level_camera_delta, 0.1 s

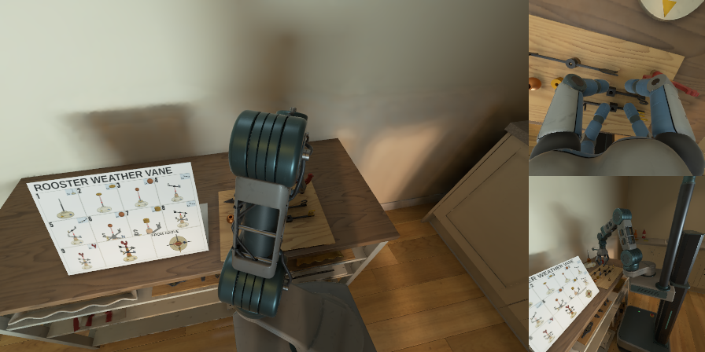R 68 627 496, -1 100 6, 92 3 -38, 43, tips 0 -31 157, 31 0 158, 0 31 158, -31 0 157. Base. Head -13 48. Camera 724, 0 75 67, 100 0 0

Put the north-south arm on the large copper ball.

R499535477493498499501t500500500i500500500m500500500r499500501 B500500500 E499500
